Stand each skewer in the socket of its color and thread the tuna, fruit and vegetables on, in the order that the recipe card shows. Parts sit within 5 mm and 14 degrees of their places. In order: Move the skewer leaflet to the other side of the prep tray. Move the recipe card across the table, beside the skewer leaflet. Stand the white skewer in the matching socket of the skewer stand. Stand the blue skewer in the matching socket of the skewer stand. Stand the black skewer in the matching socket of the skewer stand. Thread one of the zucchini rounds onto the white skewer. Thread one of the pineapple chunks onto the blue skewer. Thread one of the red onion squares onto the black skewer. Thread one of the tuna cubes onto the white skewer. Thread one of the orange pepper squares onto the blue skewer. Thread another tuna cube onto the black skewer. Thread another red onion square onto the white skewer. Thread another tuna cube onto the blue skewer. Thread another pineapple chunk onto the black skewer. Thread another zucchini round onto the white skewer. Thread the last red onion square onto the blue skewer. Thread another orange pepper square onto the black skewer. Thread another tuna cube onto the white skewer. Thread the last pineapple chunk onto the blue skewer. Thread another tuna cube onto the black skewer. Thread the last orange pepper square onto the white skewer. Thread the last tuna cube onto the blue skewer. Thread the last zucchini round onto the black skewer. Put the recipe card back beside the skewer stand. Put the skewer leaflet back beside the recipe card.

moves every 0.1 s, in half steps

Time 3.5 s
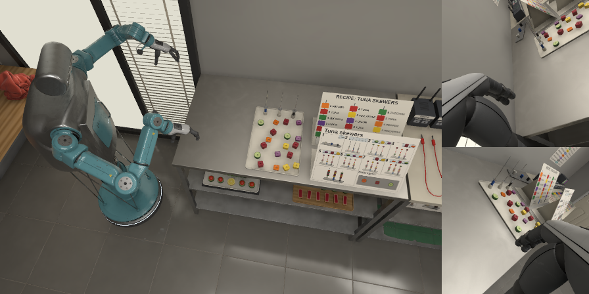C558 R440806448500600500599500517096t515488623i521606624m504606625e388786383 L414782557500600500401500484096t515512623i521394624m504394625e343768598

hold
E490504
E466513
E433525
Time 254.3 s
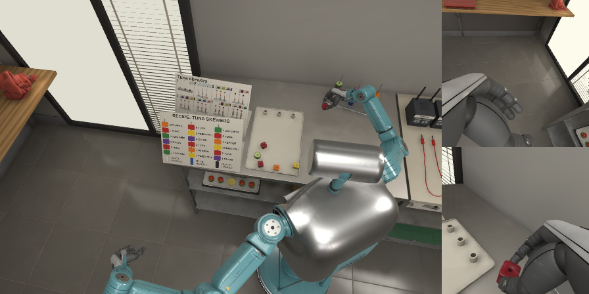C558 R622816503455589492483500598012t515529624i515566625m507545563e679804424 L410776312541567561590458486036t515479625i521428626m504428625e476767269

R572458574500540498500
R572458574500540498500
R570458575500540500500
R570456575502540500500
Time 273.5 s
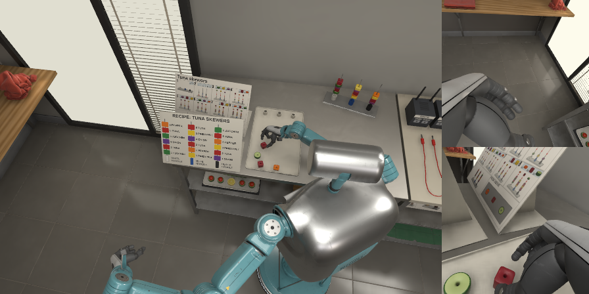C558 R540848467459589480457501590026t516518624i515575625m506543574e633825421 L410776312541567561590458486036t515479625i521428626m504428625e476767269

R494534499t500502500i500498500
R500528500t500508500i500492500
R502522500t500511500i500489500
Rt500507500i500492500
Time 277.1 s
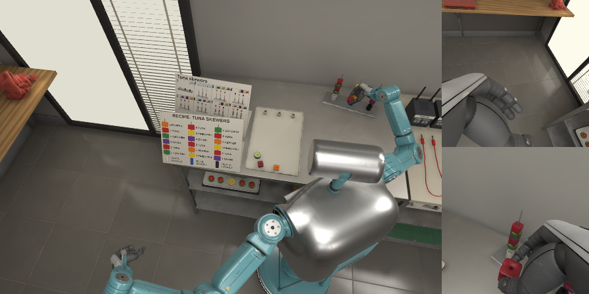C558 R652807502455589508518501598012t515528624i515565625m506544563e690801414 L410776312541567562590458486036t515479625i521428626m504428625e476767269

R605478532500518500500
R605478532502518500500
R605478532502518498500
R605478532500518498500
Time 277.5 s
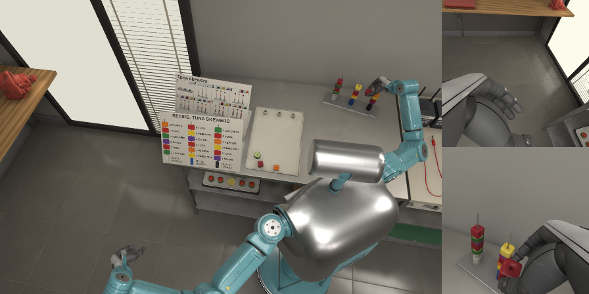C558 R672803508456589513528500596012t515528624i515565625m506544563e693795415 L410776312541567562590458486036t515479625i521428626m504428625e476767269

R603478532500518498500
R599478531500516500500
R584482526502514498500
R558488518502510498500
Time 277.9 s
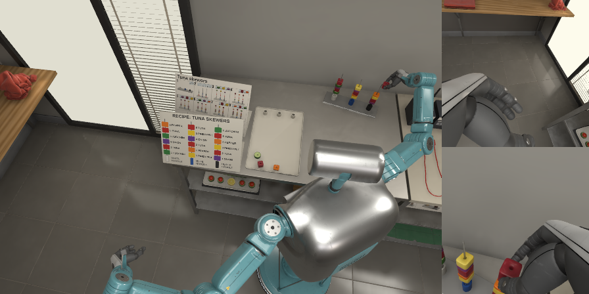C558 R695798515458589518540501591012t515528624i515565625m506544563e695786419 L410776312541567561590458486036t515479625i521428626m504428625e476767269

R532494510
hold
R502498502500502500500
hold
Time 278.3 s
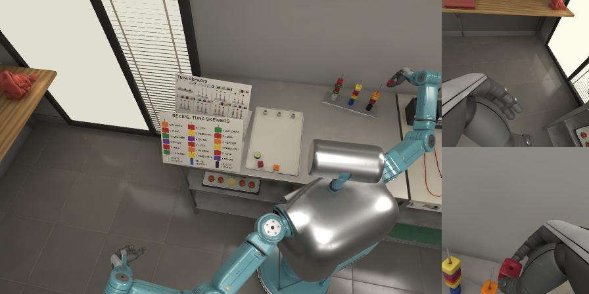C558 R699797516458589519543500591012t515528624i515565625m506544563e695783420 L410776312541567561590458486036t515479625i521428626m504428625e476767269

R500500500
R496502503
R484504515500502498500
R472504527502506498500
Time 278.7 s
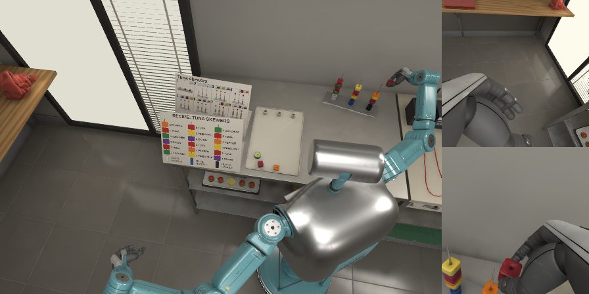C558 R699797517459589519543500590012t515528624i515565625m506544563e695783421 L410776312541567561590458486036t515479625i521428626m504428625e476767269

R473506529t501511497i502490498m500501500e494490513
R478508522
R490510512
R497516505
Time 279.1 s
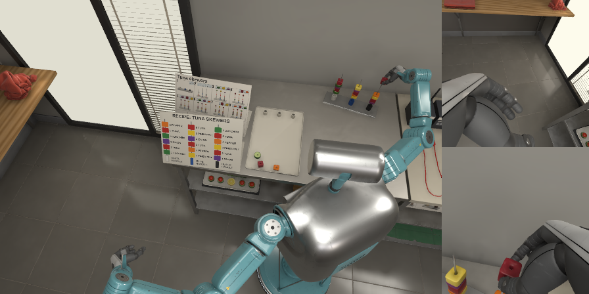C558 R694799522460589521545499589012t515528624i516566625m506545563e693782423 L410776312541567561590458486036t515479625i521428626m504428625e476767269

R500520500
R500526500
R500544500
R500564500
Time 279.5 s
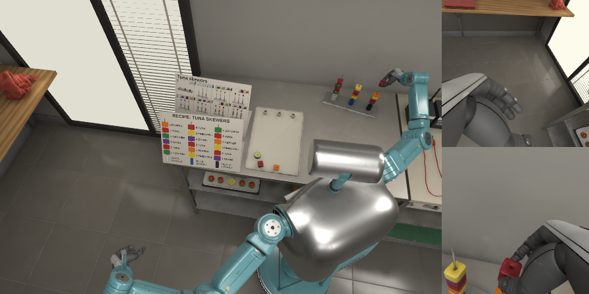C558 R694805522460589521545499589012t515528624i516566625m506545563e693785422 L410776312541567561590458486036t515479625i521428626m504428625e476767269

R500576500
R502572500
R500550500
R500524500
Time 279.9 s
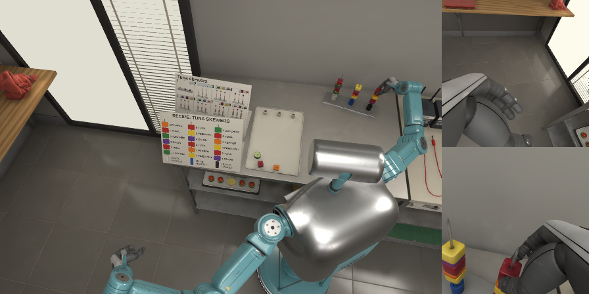C558 R694819522460589521545499589012t515528624i516566625m506545563e691792420 L410776312541567561590458486036t515479625i521428626m504428625e476767269

hold
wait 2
Rt501505499i501495499
R500498500t499500500i500499500
R500496500t500499500i500501500
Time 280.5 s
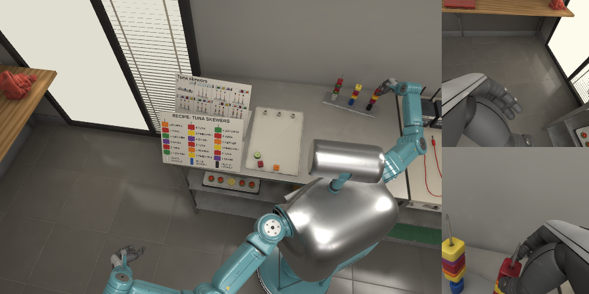C558 R694820522460589521545499589013t515528624i516566626m506545563e691792420 L410776312541567561590458486036t515479625i521428626m504428625e476767269

R500494500t500499500i500502500
R500482500t500498500i500502500
R500464500t500497500i500502500
R500434502t500494500i500505500m500499504
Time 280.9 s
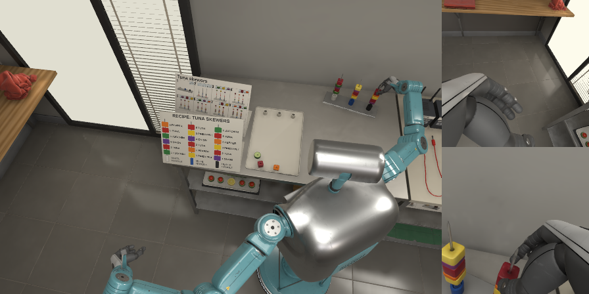C558 R694816522460589521545499589017t515525624i516569626m506545563e692791420 L410776312541567561590458486036t515479625i521428626m504428625e476767269

R496414501t500498500i500502500m500500506
R482418493500494500500t500494500i499506500m500500506
R466442482500486500500m500500506
R441480466500474498500i500504500m500499505
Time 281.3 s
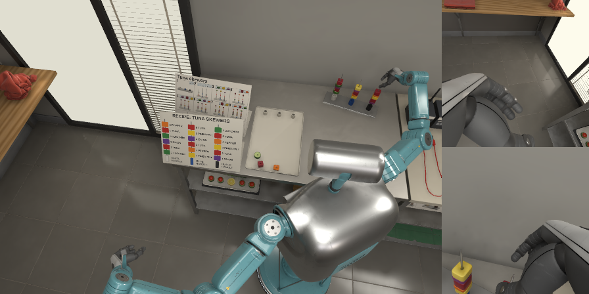C558 R690800521459589520541499591025t515519624i515575626m506545570e693784422 L410776312541567561590458486036t515479625i521428626m504428625e476767269

R418514452500466498500m500499504
R409532445500464498500
R407534444500462500500
R407534444500462500500
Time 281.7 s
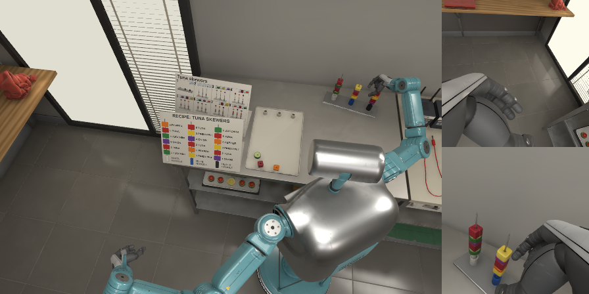C558 R672805510457590509517498598027t515518624i515576626m506544574e693794416 L410776312541567561590458486036t515479625i521428626m504428625e476767269

R405534444500462498500
R405532444500462498500e496530478
R405534444500462500500
R405534444500462500500
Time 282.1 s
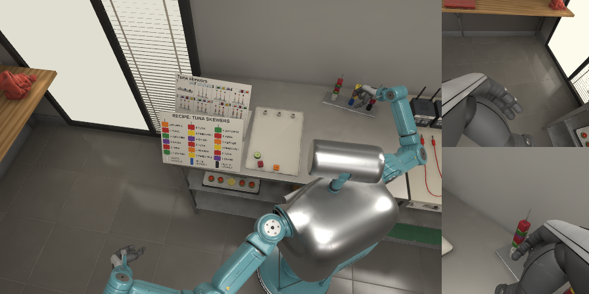C558 R655811499458591500494498600027t515518624i515576626m506544574e692801411 L410776312541567561590458486036t515479625i521428626m504428625e476767269

R405532446500462500500
R405532444500462498500
R405532444500462498500
R405532444500464500500
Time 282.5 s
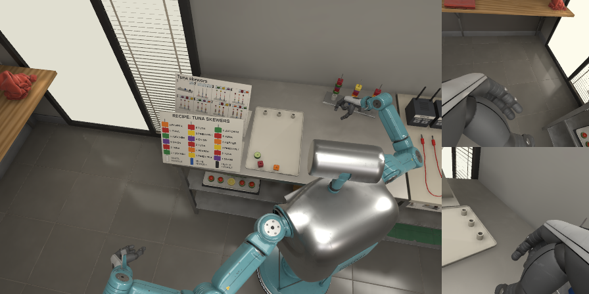C558 R632818485462591487464498593027t515518624i515576626m506544574e689805410 L410776312541567561590458486036t515479625i521428626m504428625e476767269

R405532446502464500500
R405532446502462500500
R405532444500462500500
R405532444500464498500
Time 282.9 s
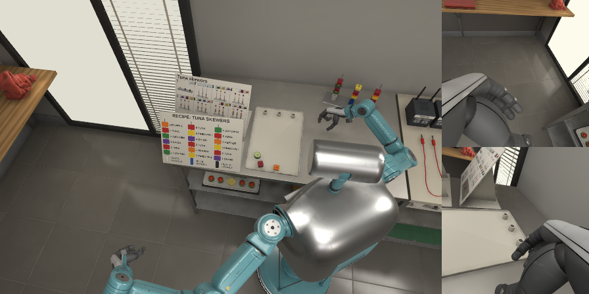C558 R612825473467592478440497580027t515518624i515576626m506544574e685809412 L410776312541567561590458486036t515479625i521428626m504428625e476767269

R405530446500464498500
R405530444502464500500
R405532444502464500500e443530520
R405532444500464498500e435532522
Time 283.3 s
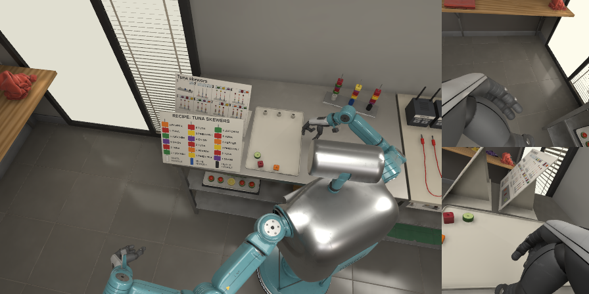C558 R593832461475593472421498562027t515518624i515576626m506544574e675814417 L410776312541567561590458486036t515479625i521428626m504428625e476767269

R405530444500462498500e431528522
R405532444500462500500e429526521
R405532444502464500500e424524518
R409530445502466498500
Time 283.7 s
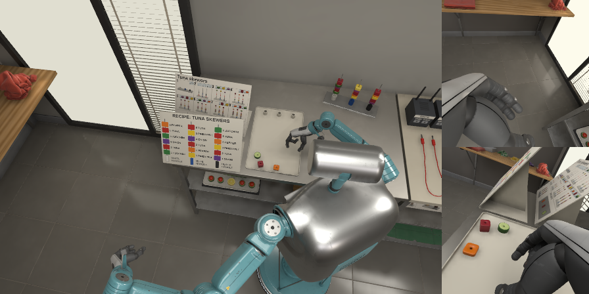C558 R575838450484593466409499541027t515518624i515576626m506544574e660820422 L410776312541567561590458486036t515479625i521428626m504428625e476767269

R416526448502468498500
R436520461500476500500
R457514475500484500500
R480506489
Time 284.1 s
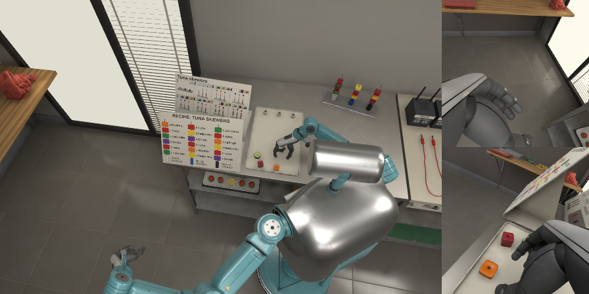C558 R559843440493593465402500520027t515518624i515576626m506544574e647822424 L410776312541567561590458486036t515479625i521428626m504428625e476767269

hold
R500500500500500502500
hold
hold
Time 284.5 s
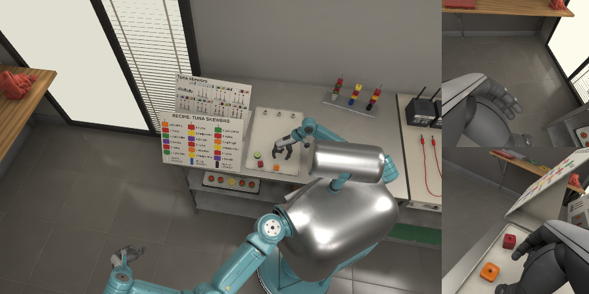C558 R558844440493593465402500519027t515518624i515576626m506544574e646822424 L410776312541567561590458486036t515479625i521428626m504428625e476767269

R494512489500502500500
R486524476500504500500
R481528473
R484530477
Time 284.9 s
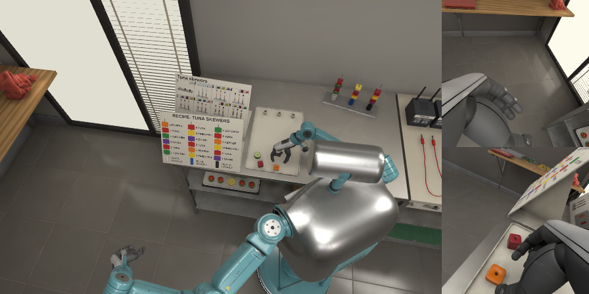C558 R556847437492593465402500521027t515518624i515576626m506544574e646824421 L410776312541567561590458486036t515479625i521428626m504428625e476767269

R487530482
R491530485
R495526493
R498522498t500503500i500496499
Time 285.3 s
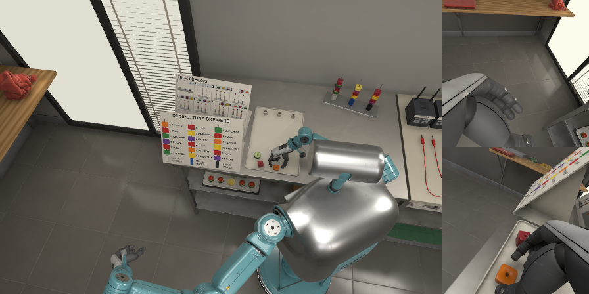C558 R554854433492593465402500521027t515518624i515576626m506544574e645826418 L410776312541567561590458486036t515479625i521428626m504428625e476767269

R500516500t500508500i500491499
R500512500t500506500i500493500
R500508500i500497500m500500499
Rt500500501m500500501
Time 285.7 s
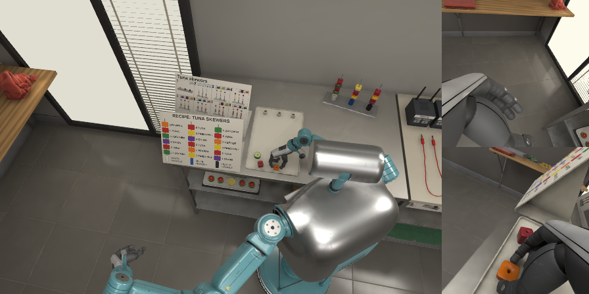C558 R554856433492593465402500521018t515524624i515569625m506544574e645826418 L410776312541567561590458486036t515479625i521428626m504428625e476767269

Rt500503500i500496500m500500501
Rt500504500
Rt500505500
Rt500502500i500499500
Rt500506499i500496499m500500498
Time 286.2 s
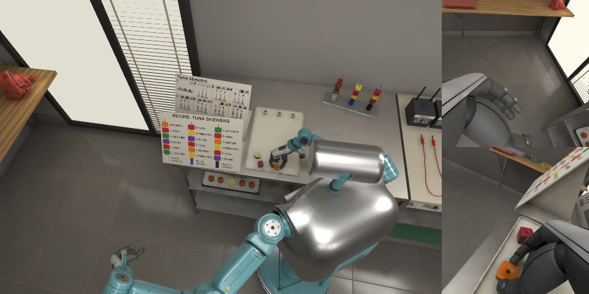C558 R554856433492593465402500521016t515525625i515567626m507544575e645826418 L410776312541567561590458486036t515479625i521428626m504428625e476767269

R500496498t500510498i501492498m500500497
R502482498i501492498m500500497
R507462505500502500500i501492498m500500497
R517444515500506500500t500505499i500494499m500500497
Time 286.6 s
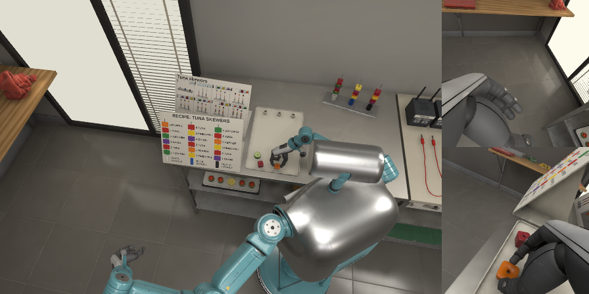C558 R555851434492593465402500522013t515527625i515566625m507544571e645826419 L410776312541567561590458486036t515479625i521428626m504428625e476767269

R535442534500516500500t500504499i500495499m500500497
R559452557500528500500m500500497
R574462572498536500500
R579464577498540500500e557484498
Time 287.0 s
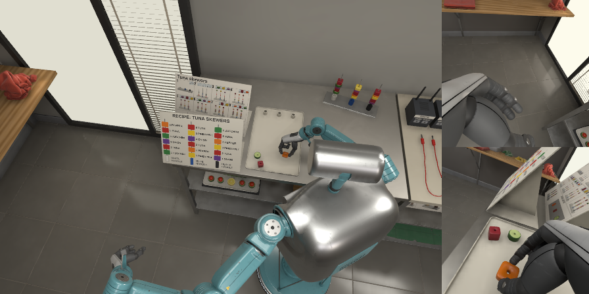C558 R567841446484593467409500542014t515526625i515566625m507544567e654822421 L410776312541567561590458486036t515479625i521428626m504428625e476767269

R579464579500540500500t501505499e552482497
R577464578500538498500t501506499i501494499
R577464578500538498500t501507498i501493498m500500499
R577464578500540500500t500506499i501494499m500501498
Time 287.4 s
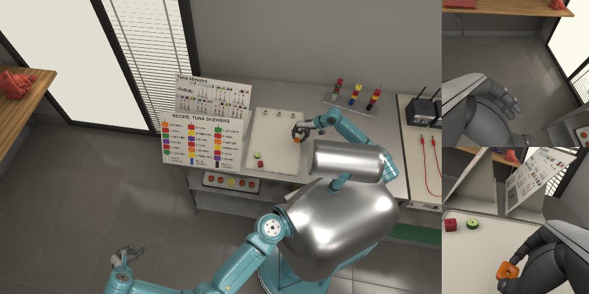C558 R583833463476593473425500566014t515526624i515566625m507544567e665818421 L410776312541567561590458486036t515479625i521428626m504428625e476767269

R579464577500540500500t500505499i500496499m500500499
R579464577500538500500m500500501
R577464578500538498500i501496499
R575464576502538498500
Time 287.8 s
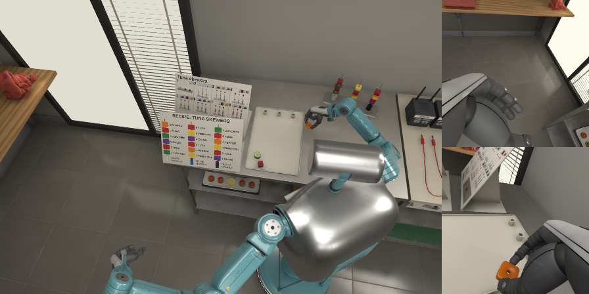C558 R597826478470593479444500583014t515526625i515566625m507544567e673812422 L410776312541567562590458486036t515479625i521428626m504428625e476767269

R576464576502540500500i501495499
R577464578500540500500
R577464578500540500500
R576464576500538498500e503478518
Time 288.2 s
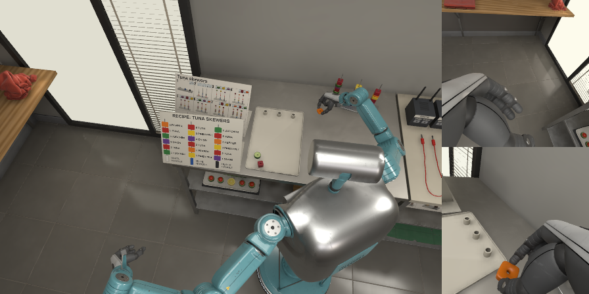C558 R615818496465593490473500596014t515526625i515566625m507544567e676807424 L410776312541567561590458486036t515479625i521428626m504428625e476767269

R576464576500538498500
R575462576502540498500t501506499i501493499
R575462576502540500500t501507498i501492498m500500499
R575464576502540500500t501508498m500501498
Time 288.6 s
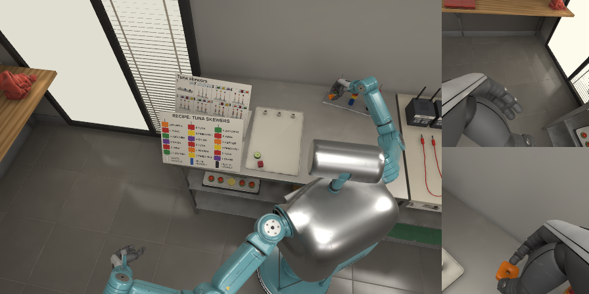C558 R629811511464593498497501600014t515526624i515566626m507544567e676801430 L410776312541567561590458486036t515479625i521428626m504428625e476767269

R575464578500540500500t501509498i501491498m500500497
R575464578500538498500t501510498i501491498m500500497
R573466576502538498500m500500498
R570466573502538498500
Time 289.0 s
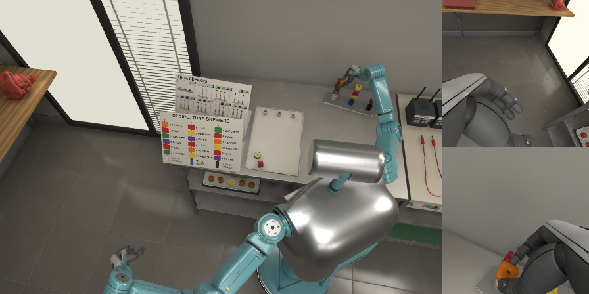C558 R647802529465593509529501596013t515527624i515566625m507544563e672792437 L410776312541567561590458486036t515479625i521428626m504428625e476767269

R558472561502532498500
R540480544502522498500
R523490524502512500500
hold
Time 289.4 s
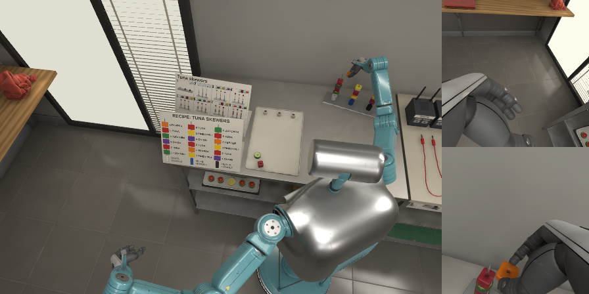C558 R655798537467593514542501591013t515527624i515566625m507545563e668785442 L410776312541567561590458486036t515479625i521428626m504428625e476767269

Rt500506499i501494498
R498500500t500504499i500496499m500500501
Rm500500502
R496500503500502498500m500500503
